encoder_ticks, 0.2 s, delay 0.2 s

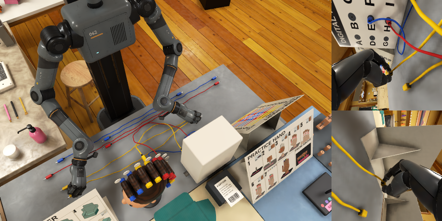R joints -1 38 -20 87 -36 -55 40, 557 -485 67, 10 -75 -66, 97 -6 22, 0, tips 15 34 123, 24 56 125, 6 44 70, -13 41 62. L joints 19 26 -54 86 -35 -90 52, 553 233 57, 6 76 -65, -97 -10 -21, 0, tips 15 -34 123, 24 -56 124, 6 -44 73, -13 -40 64. Torso joints 710. Camera 1031 -274 1196, -45 29 -84, 56 83 -1
2041,2476,1823,3041,1643,1424,2507,0,15,34,123,24,56,125,6,44,70,-13,41,62,2264,2346,1434,3022,1655,1019,2644,0,15,-34,123,24,-56,124,6,-44,73,-13,-40,64,710

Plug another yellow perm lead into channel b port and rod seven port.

1924,2580,1856,3230,1643,1631,2505,0,19,50,118,23,40,117,6,44,65,-13,41,59,2212,2512,1430,3333,1687,1095,2491,0,21,-56,115,22,-36,115,6,-44,68,-13,-40,60,711
